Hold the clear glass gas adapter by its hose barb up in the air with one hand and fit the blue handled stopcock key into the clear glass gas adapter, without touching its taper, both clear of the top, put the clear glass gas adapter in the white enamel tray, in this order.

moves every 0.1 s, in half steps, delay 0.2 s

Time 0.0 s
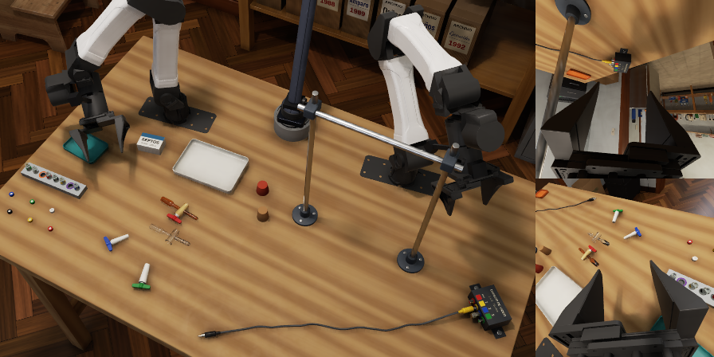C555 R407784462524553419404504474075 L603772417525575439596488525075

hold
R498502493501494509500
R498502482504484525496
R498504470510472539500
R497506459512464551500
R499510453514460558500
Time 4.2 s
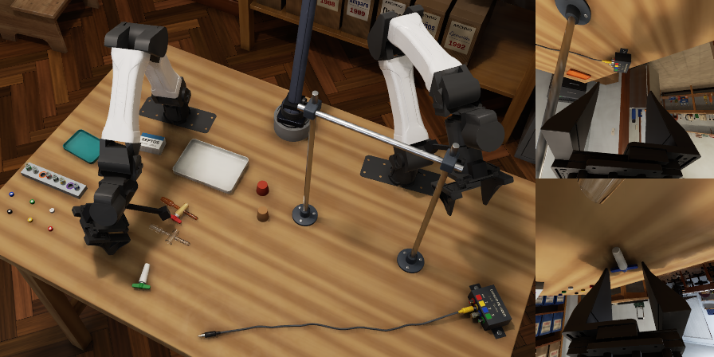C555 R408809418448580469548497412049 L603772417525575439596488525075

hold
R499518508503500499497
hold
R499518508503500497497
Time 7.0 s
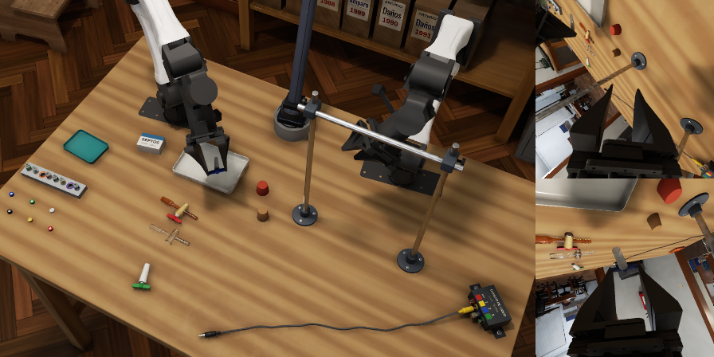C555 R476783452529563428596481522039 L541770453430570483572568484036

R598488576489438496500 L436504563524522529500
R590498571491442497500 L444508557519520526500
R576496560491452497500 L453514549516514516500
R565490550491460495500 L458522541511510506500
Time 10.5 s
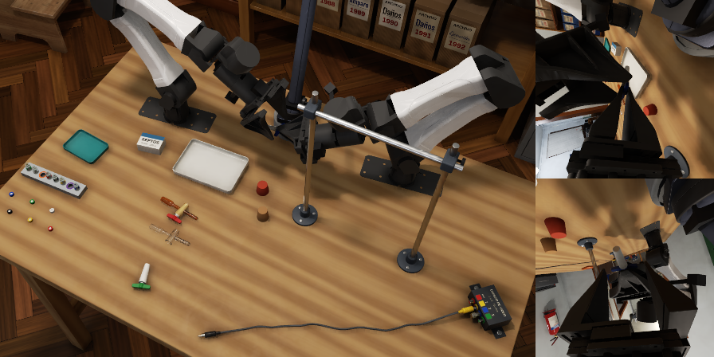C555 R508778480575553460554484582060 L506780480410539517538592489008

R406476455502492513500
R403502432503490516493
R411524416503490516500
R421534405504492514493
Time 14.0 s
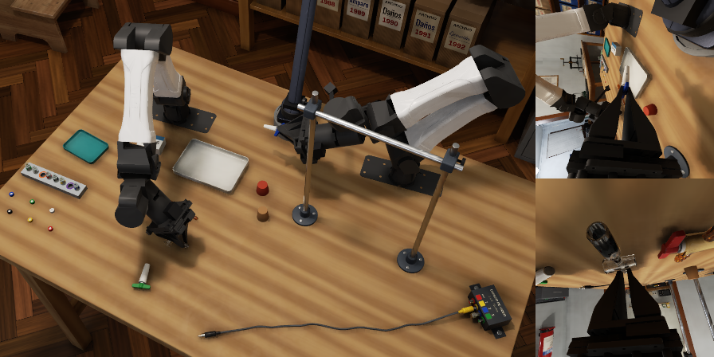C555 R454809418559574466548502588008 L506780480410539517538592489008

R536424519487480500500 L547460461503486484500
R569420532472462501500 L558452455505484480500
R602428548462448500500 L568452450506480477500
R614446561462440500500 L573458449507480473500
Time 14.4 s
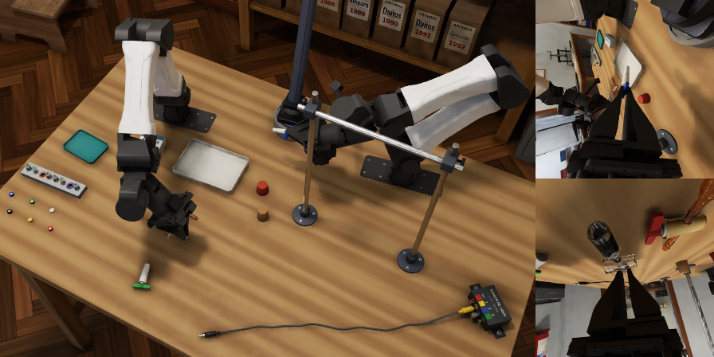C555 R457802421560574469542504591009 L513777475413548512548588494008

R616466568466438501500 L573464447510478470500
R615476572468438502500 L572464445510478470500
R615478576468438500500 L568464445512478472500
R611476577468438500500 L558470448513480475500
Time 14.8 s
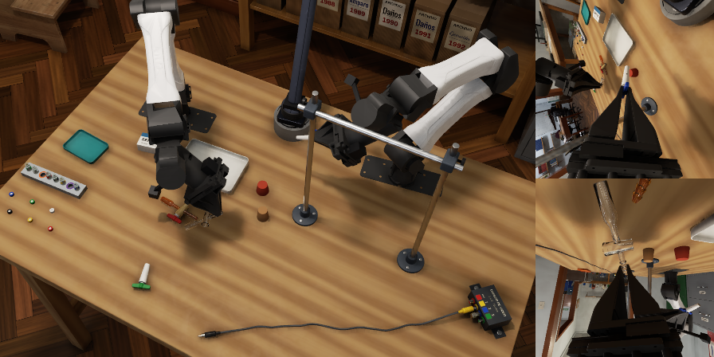C555 R477793431570568477506526596008 L526771464423564503564577507008

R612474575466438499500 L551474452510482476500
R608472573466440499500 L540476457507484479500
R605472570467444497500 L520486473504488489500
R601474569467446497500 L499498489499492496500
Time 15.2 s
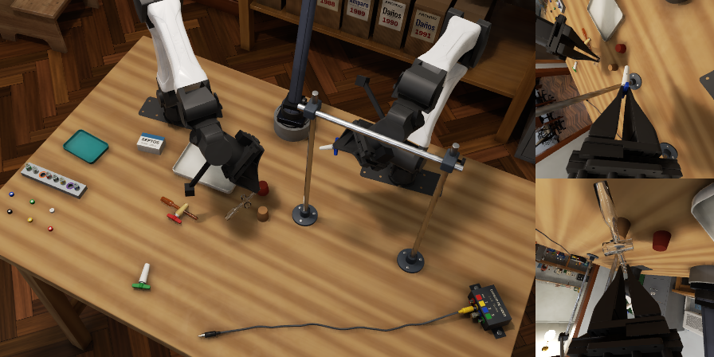C555 R499789445575565493469544584008 L537767454436577498575563521008

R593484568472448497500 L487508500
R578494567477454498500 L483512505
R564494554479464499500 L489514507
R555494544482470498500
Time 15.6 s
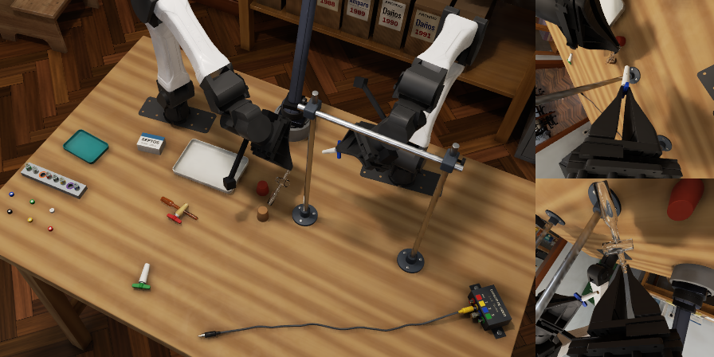C555 R517786458576564508445558560008 L537766452438579496576561525008

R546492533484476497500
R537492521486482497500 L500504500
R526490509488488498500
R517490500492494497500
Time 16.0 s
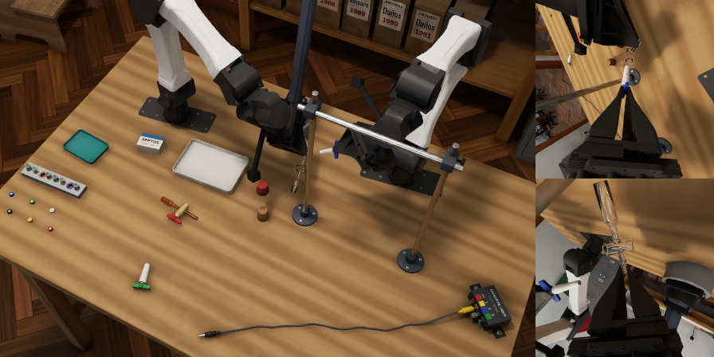C555 R525785467574565516436563544008 L536767453439579496576560525008

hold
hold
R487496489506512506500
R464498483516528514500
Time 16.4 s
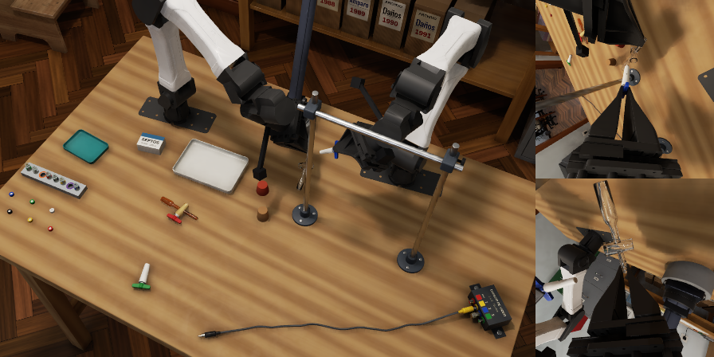C555 R527785469574565517435564541008 L536767453438579496576560525008

R444492485525544519500
R434482488527554520500
R439470498524560517500
R449468506522562516500
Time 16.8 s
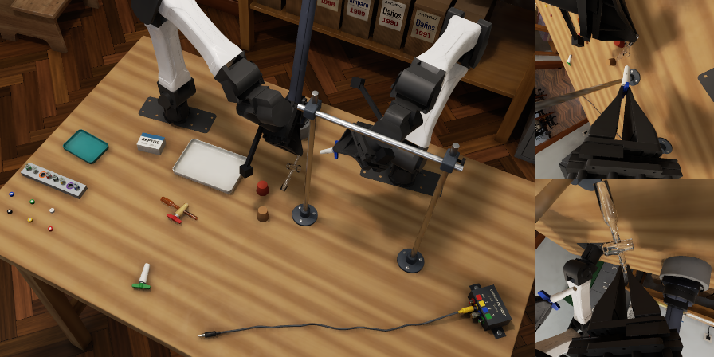C555 R519787467569571513438550560008 L536767453438579496576560525008

R464472511519566517500
R486486516516564520500
R513510517515558531500
R533536514515550541500
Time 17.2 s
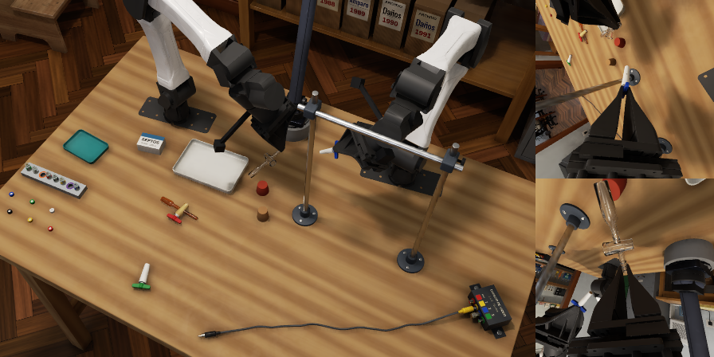C555 R510784469562579498463532587008 L536767453438579496576560525008

R544570509515534550500
R539590509514520551500
R528590510512510544500
R519578507508504532500
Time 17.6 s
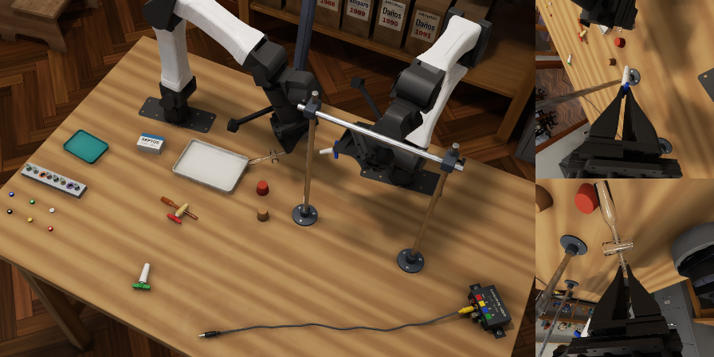C555 R516792471537592491483516597008 L536767453438579496576560525008

R509562503504502520500
R504550501
R504536499
R503526499
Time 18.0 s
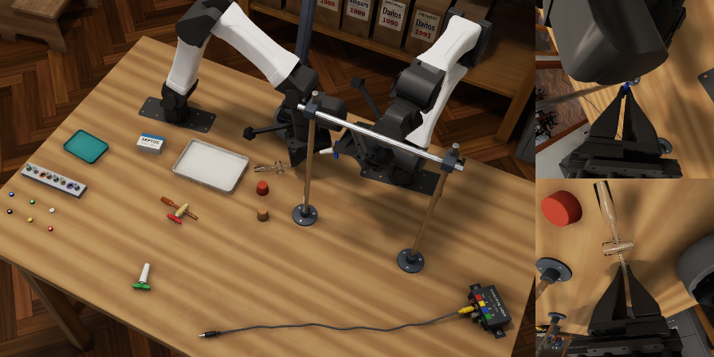C555 R519806473519598495484508598008 L536767453438579496576560525008

R497522503
hold
R492516504
hold
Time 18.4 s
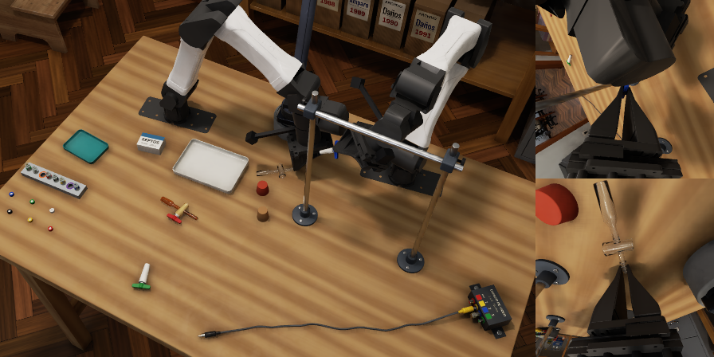C555 R520808472520598494484509598008 L536767453439579496576560525008

R500500500500500500500
hold
hold
hold
R500500500500500500519
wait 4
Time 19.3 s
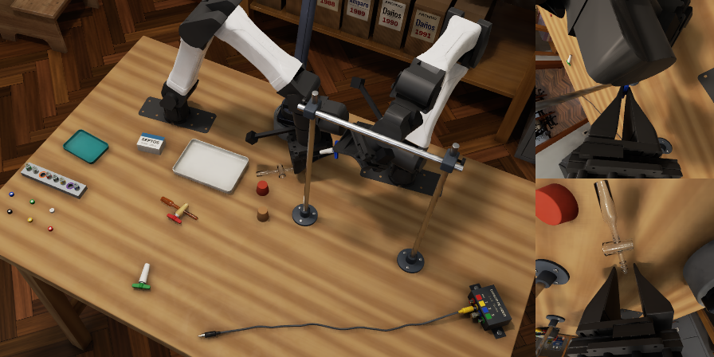C555 R520808472520598494484509598027 L536767453439579496576560525008

R499492502503500497500
R497482501505498487500
R498474499508496471500
R496470494511496457500
R497472490511496451500
R496478492511496451500
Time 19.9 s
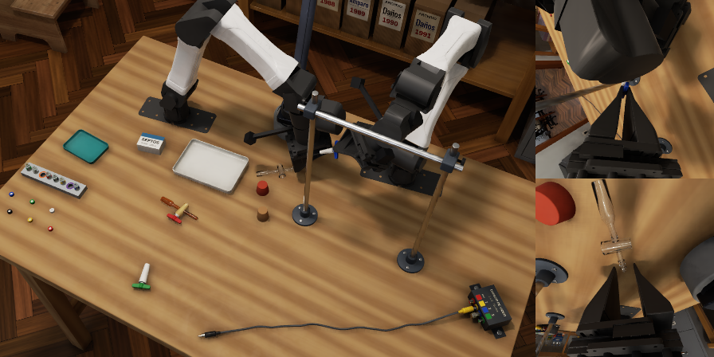C555 R520806472527596498484507598027 L536767453439579496576560525008

R495484496511496457500
R494488498511496463500
R494488498508496471500
R496490499506496477500
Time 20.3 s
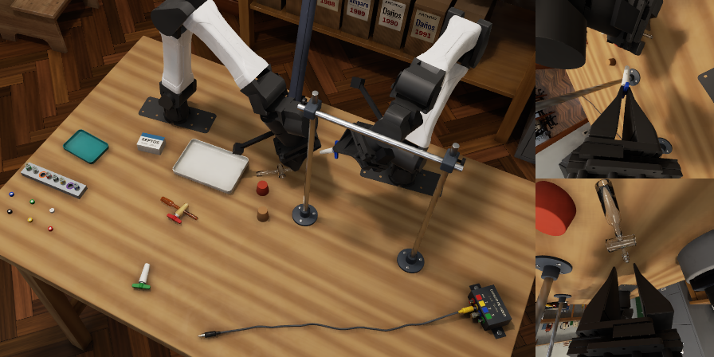C555 R519803471554584505484504599027 L536767453439579496576560525008

R498490499503496484500
hold
hold
hold
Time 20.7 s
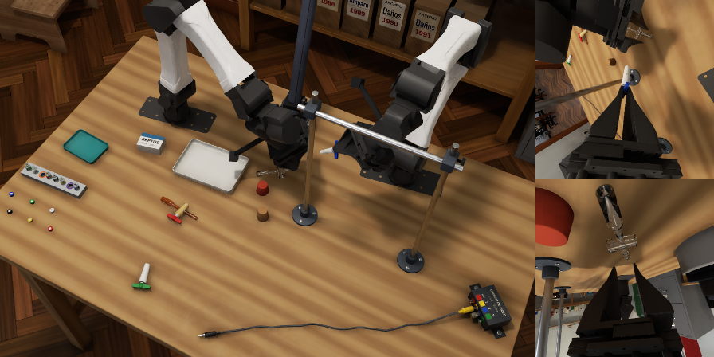C555 R519802470565575510483502599027 L536767453439579496576560525008

R502512507500500494496
R504526512501500492495
R502534511502500494500
R502534507503500497500
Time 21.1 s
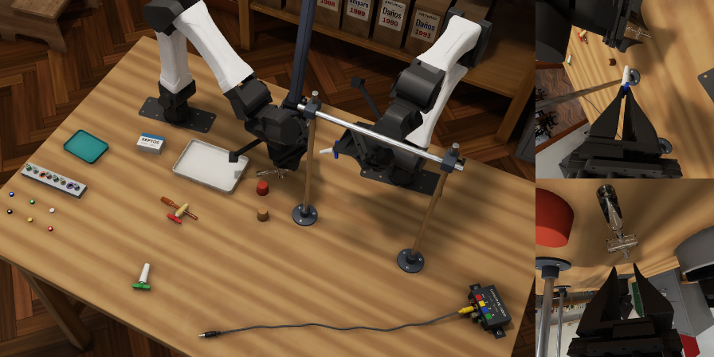C555 R519802470566574510483502598025 L536767453439579496576560525008

R502534507
R499532510
R497522509506500502500
R497518509505500504478
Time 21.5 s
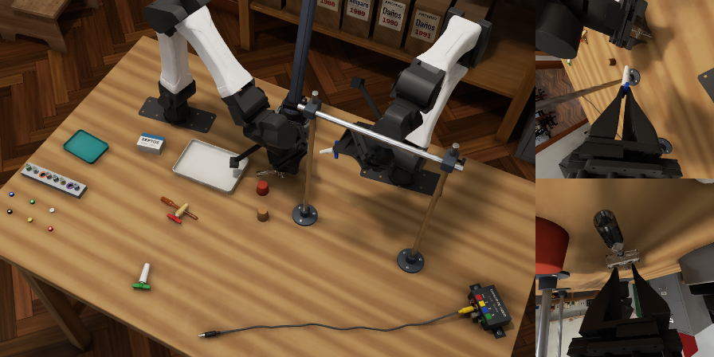C555 R519807471568572509483503599022 L536767453439579496576560525008

hold
hold
hold
hold
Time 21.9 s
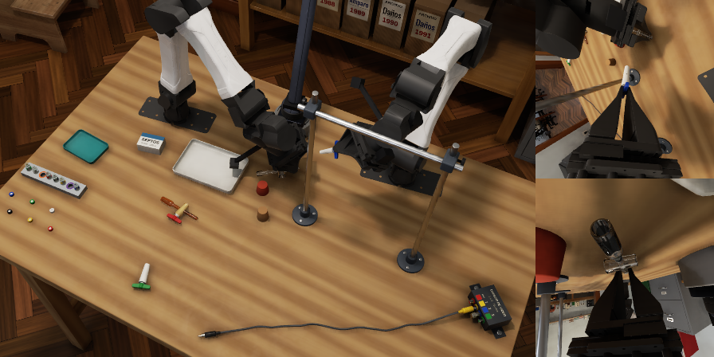C555 R519808471568572510483502599009 L536767453439579496576560525008

hold
R501476504502500501500
R505436504499496497500
R510410501484482490500
R519406494467464480500
R522422491455452476500
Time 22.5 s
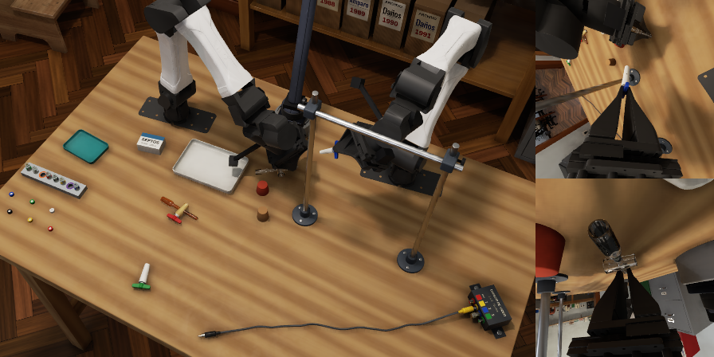C555 R519805472567573512483500599008 L536767453439579496576560525008

R523440493449446476500
R525452496448448480500
R524454498450448480500
R525454500453452482500
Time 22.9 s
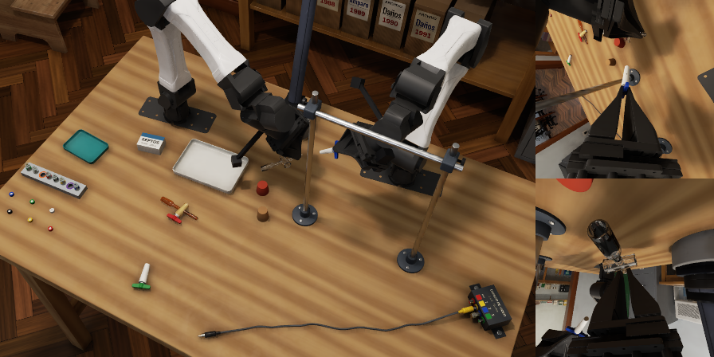C555 R521793470572568512460527588008 L536767453439579496576560525008

R525454500459456484500
R525464500466462488500
R525474500472466490500
R523482502480472491500
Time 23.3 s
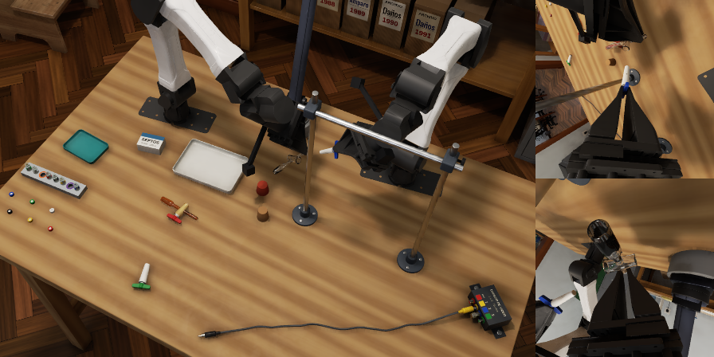C555 R525787470574565515441553561008 L536767453439579496576560525008

R518486502487478494500
R512490502492486497500
hold
R506496502
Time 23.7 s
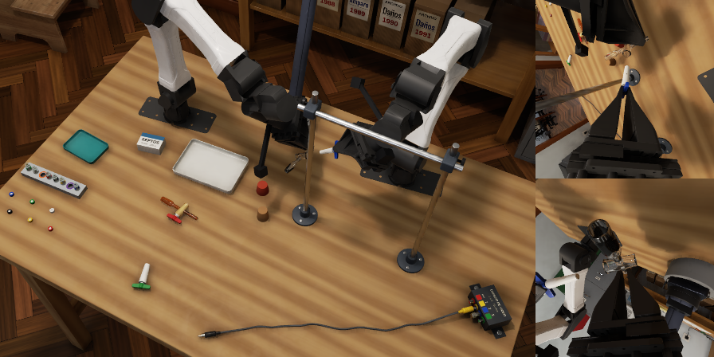C555 R528784469575564518435564541008 L536767453439579496576560525008

hold
L498504499
L488512504499498502500
L480522508499498504500
L478528509501498504500
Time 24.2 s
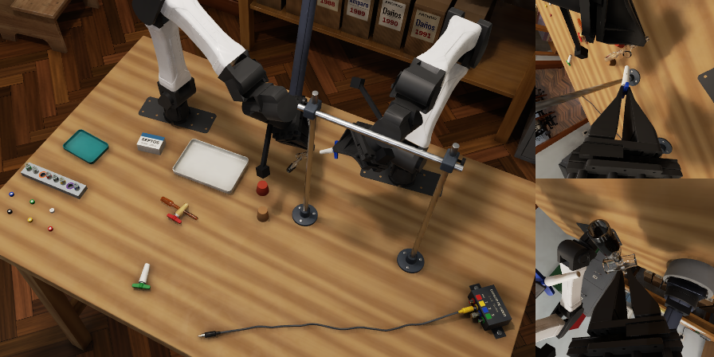C555 R528783469574565518434565539008 L536767453438579496576560525008

L481526506
L483520505501500503500
L488514504
L493510502
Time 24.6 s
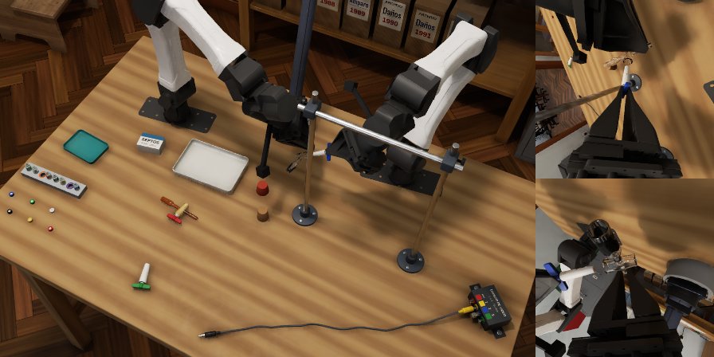C555 R528783469574565518434565539008 L532771455436577496574562525008

hold
hold
hold
L497508501502500501500
L494510504
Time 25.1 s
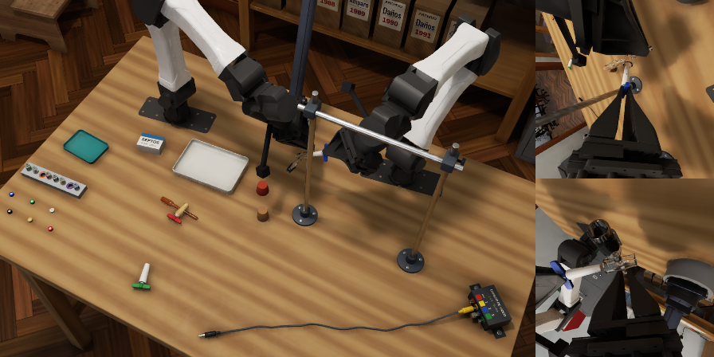C555 R528783469574565518434565539008 L531772455436577496574563525008

L492512506
L492512506
L490514505
L485518507
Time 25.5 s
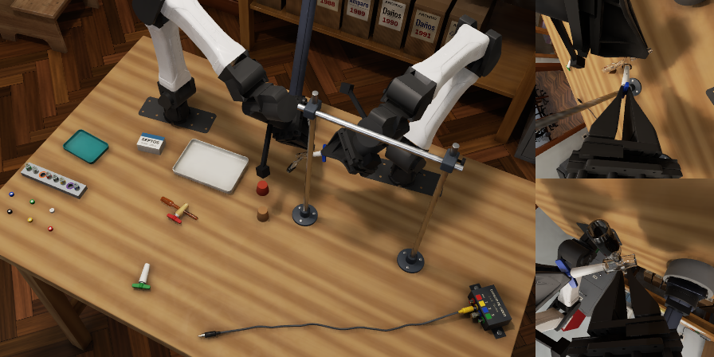C555 R528783469574565518434565539008 L530774456436576497574563526008

L480524508501500498500
L480530508501500496500
L483526507501498496500
L488524504
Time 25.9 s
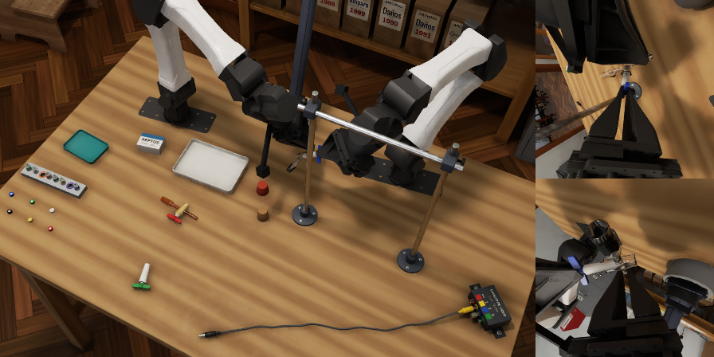C555 R528783469574565518434565539008 L527777458436577498574563525008

hold
L499514497
hold
hold
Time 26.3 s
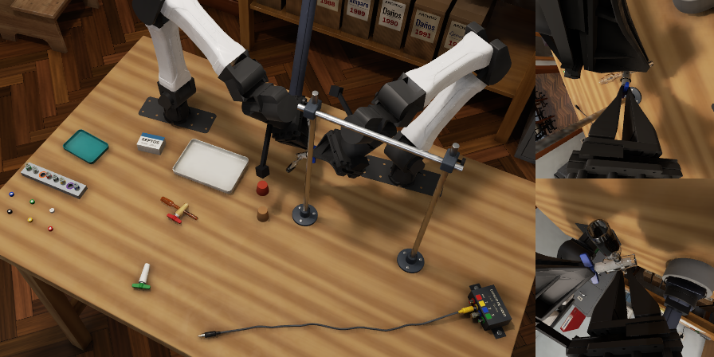C555 R528784470574565519434564539008 L525779459436577499574562526008

R524468487490496486500 L501514503501500496500
R536444474479494476500 L501518509506502496500
R551416469469492466500 L502522513506504494500
R564386461461490455500 L502524518508504494500
R576356452449488444500 L503530522511506493500
R587324445438484434500 L505534527511506491500
R597290439429482423500 L507538530515508488500
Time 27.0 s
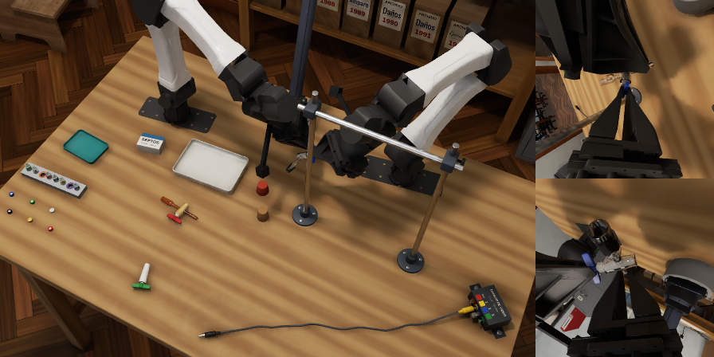C555 R528783469574564518434565539008 L524779460436577500574562526008

R605262435420480413500 L508540532517508487500
R606260439419480415500 L510538533
R606258439
hold
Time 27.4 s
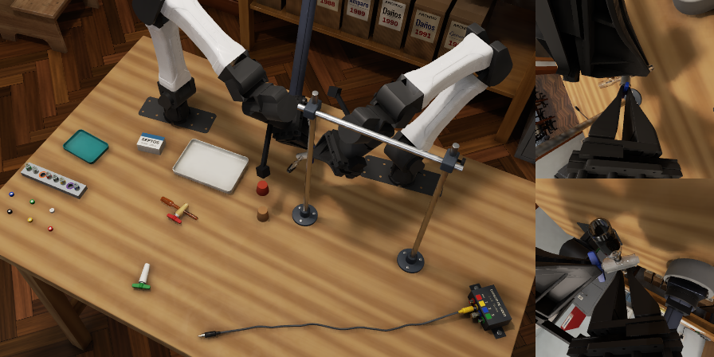C555 R529782468575564517435566538008 L524780460436577500574562526008

R604264439421480416500
R594292444431482425500 L509534529514508490500
R583328450442484435500 L507530523511506491500
R571362459453488448500 L506526519509504493500
R558396467463490460500 L504522514506504494500
R543428475474492470500 L501516511504502495500
R526456486485496482500 L500512506503502497500
R510486497496498494500 L500508500501500498500
R494508506503500503500 L499504497500498500500
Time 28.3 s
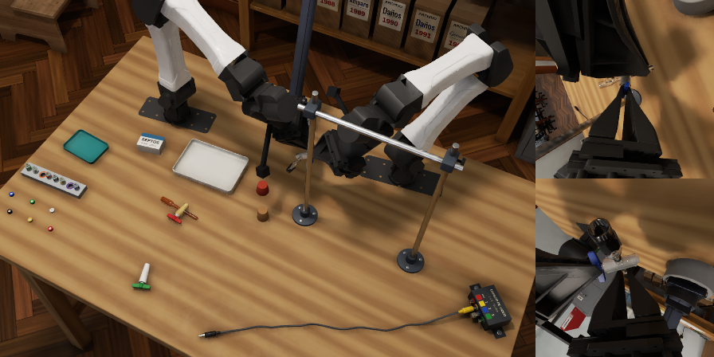C555 R528783469574565518434565539008 L524780460436577500574562526008

L499506497
R497502501500500500500 L498508499501500498500
R500500500
hold
hold
L500506500501500498520
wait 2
L503504499
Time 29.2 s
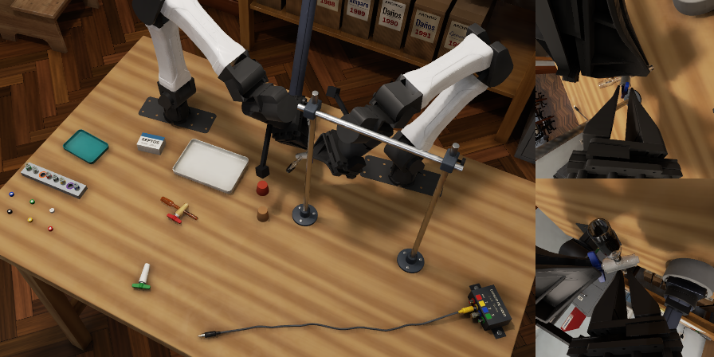C555 R528783469574565519434564539008 L523780460436577500574562526027

L513488492500500500500
L528472486499502502508
L544452483498502506500
R496500501 L550442485497502508524
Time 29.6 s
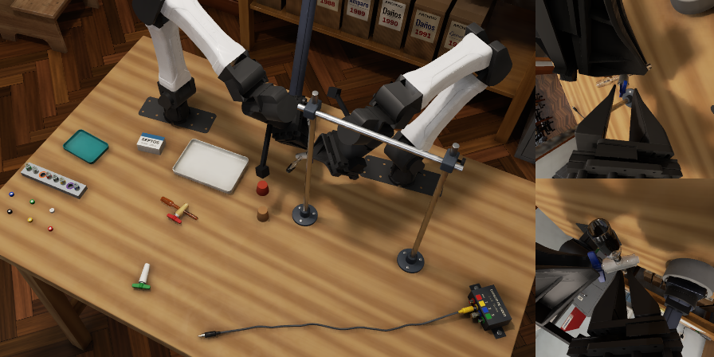C555 R528783469574565519434564539008 L525780459437577500575561526036

R480502502506508500500 L548450489501500504500
R460504505513516500500 L540466488504498499500
R432508506520528503500 L531474485
R414514504524536504500 L523476483500502500500
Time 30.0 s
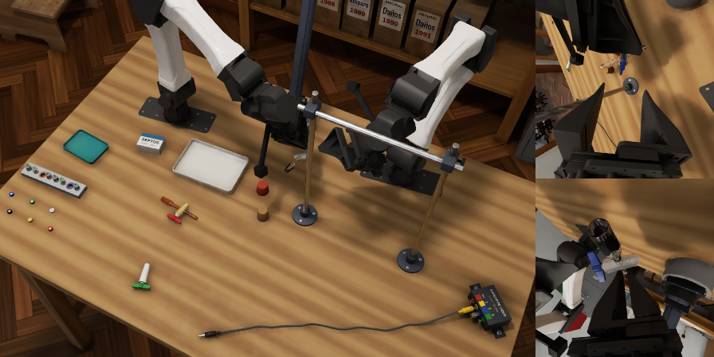C555 R526784470574565518435563543008 L534772456436577500574562527060

R398522507530546504500 L513482487500502500500
R393528510534550505500
R392532511536552506500
R399532511535550508500 L498492499
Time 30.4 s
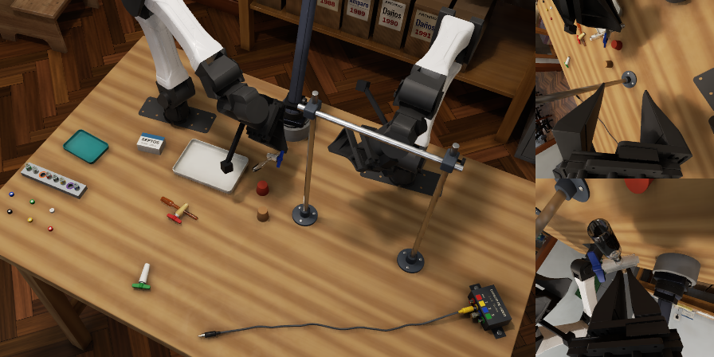C555 R509787470575565509447552567008 L538769454437578500575560527060

R408532515532544507500
R416530517530542506500
R425528516524536504500
R439524513520530503500
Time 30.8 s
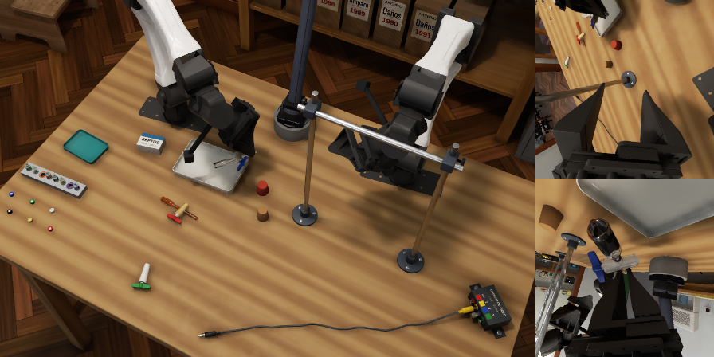C555 R491793471573568499470534589008 L538770454437578500575560527060

R450520510516522503500
R463514510512516502500
R480508510
R491504507
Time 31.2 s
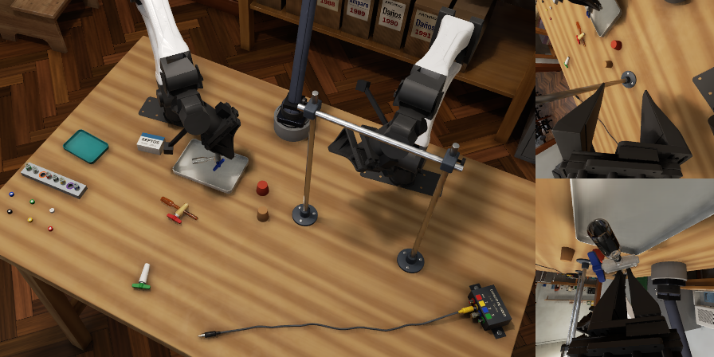C555 R479797472570571494486523596008 L538770454437578500575560527060

hold
hold
R501524509504502499500
R504544512507502498500
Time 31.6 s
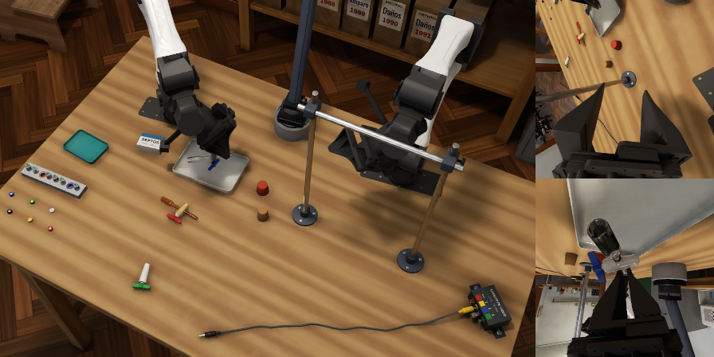C555 R478798472569572493488521597008 L538770454437578500575560527060

R503552510507502498500
R502542507
R502530505503500499500
R504522506
